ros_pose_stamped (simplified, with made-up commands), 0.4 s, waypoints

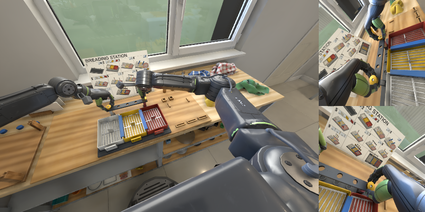R 556 -98 929, 1 1 -100, 98 -18 1, 20, tips 16 29 124, 24 63 125, 6 66 125, -10 42 57, -22 41 52. L 558 102 927, 0 2 -100, -58 82 1, 21, tips 17 -28 124, 24 -64 125, 6 -65 125, -10 -43 56, -22 -42 51. Base. Camera 98 -27 1369, 62 -23 -75, -35 -94 0
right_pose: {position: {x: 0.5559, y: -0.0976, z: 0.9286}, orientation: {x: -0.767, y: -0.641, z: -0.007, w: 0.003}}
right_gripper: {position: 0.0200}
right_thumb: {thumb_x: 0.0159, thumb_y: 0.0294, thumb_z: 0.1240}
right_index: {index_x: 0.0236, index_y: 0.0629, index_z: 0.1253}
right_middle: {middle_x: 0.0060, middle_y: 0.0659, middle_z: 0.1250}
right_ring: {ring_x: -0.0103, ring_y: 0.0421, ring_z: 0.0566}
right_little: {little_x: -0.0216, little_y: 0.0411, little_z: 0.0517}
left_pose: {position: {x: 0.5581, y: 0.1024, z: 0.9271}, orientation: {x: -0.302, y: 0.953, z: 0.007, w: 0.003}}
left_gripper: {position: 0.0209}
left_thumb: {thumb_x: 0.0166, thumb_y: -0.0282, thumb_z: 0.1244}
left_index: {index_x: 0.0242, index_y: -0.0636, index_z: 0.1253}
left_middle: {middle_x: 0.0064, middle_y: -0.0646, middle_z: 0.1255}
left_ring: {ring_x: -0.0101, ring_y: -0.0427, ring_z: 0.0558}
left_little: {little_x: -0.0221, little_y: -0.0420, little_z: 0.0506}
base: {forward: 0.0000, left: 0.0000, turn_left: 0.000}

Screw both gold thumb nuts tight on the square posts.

right_pose: {position: {x: 0.5569, y: -0.0984, z: 0.9283}, orientation: {x: -0.939, y: -0.345, z: -0.002, w: 0.004}}
right_gripper: {position: 0.0051}
right_thumb: {thumb_x: 0.0158, thumb_y: 0.0424, thumb_z: 0.1210}
right_index: {index_x: 0.0223, index_y: 0.0554, index_z: 0.1230}
right_middle: {middle_x: 0.0055, middle_y: 0.0581, middle_z: 0.1220}
right_ring: {ring_x: -0.0103, ring_y: 0.0431, ring_z: 0.0556}
right_little: {little_x: -0.0214, little_y: 0.0416, little_z: 0.0511}
left_pose: {position: {x: 0.5586, y: 0.1050, z: 0.9270}, orientation: {x: 0.041, y: 0.999, z: 0.004, w: 0.001}}
left_gripper: {position: 0.0060}
left_thumb: {thumb_x: 0.0140, thumb_y: -0.0421, thumb_z: 0.1204}
left_index: {index_x: 0.0228, index_y: -0.0569, index_z: 0.1234}
left_middle: {middle_x: 0.0061, middle_y: -0.0568, middle_z: 0.1226}
left_ring: {ring_x: -0.0105, ring_y: -0.0422, ring_z: 0.0564}
left_little: {little_x: -0.0213, little_y: -0.0412, little_z: 0.0512}
base: {forward: 0.0000, left: -0.0001, turn_left: 0.000}
